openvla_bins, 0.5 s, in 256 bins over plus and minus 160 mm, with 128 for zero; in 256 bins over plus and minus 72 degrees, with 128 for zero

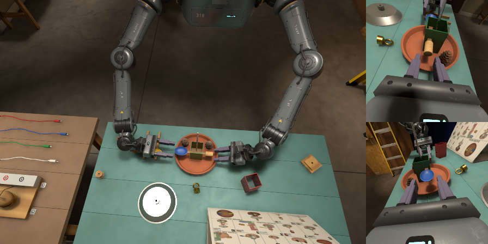R -53 127 980, 98 17 7, -12 87 -47, 49. L 157 152 978, -85 17 51, 11 -87 47, 34. Base. Camera 995, -3 -48 -88

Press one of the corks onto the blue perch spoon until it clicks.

140 130 128 128 128 128 144 119 127 128 128 128 128 92 128 128 128
